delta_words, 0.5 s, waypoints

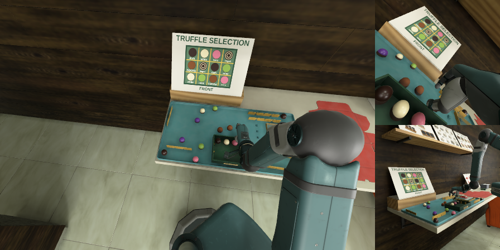R 257 719 401, 7 87 48, 12 -49 86, 20, tips 15 23 124, 15 71 125, 7 43 74. Base. Head 55 58. Camera 797, 0 85 53, 100 0 0

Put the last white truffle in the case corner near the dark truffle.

R left 18 up 23 away 22 tipnear 18 ccw 2 tipleft 2 open 3t500498500i500502500m500500500 B500500499 E499500
